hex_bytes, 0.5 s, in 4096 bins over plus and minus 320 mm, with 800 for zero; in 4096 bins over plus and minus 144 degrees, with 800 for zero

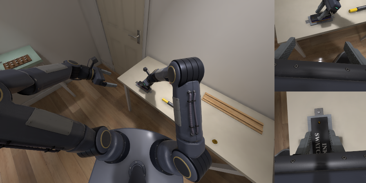R 50 640 524, -40 84 36, 67 0 74, 39. L -166 451 406, 66 67 33, 46 -1 -89, 110. Base. Camera 684, 0 83 56, 100 0 0

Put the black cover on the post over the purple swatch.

7EE7FE822800800800ADC800800800800800800000800800800
